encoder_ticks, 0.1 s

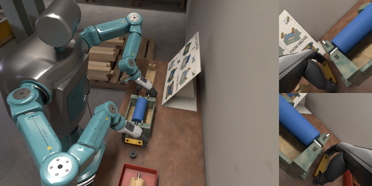R joints 101 46 -101 135 41 -83 94, 478 -150 22, 0 0 -100, 100 0 0, 77, tips 15 2 125, 24 94 126, 6 94 125. L joints 118 41 -119 134 44 -74 105, 479 144 23, -1 0 -100, -100 0 1, 77, tips 15 -2 125, 24 -94 126, 6 -95 125. Torso joints 166. Base. Camera 581 -613 767, -13 72 -68, 98 19 2
3201,2577,901,3582,2515,1098,3119,77,15,2,125,24,94,126,6,94,125,3391,2513,699,3574,2554,1201,3241,77,15,-2,125,24,-94,126,6,-95,125,166,0,0,2048

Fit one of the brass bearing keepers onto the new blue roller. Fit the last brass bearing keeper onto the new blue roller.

3264,2582,925,3597,2595,1083,3107,63,18,47,118,22,70,126,6,71,122,3456,2523,723,3589,2634,1196,3214,62,18,-49,117,23,-70,126,6,-71,122,167,0,0,2048
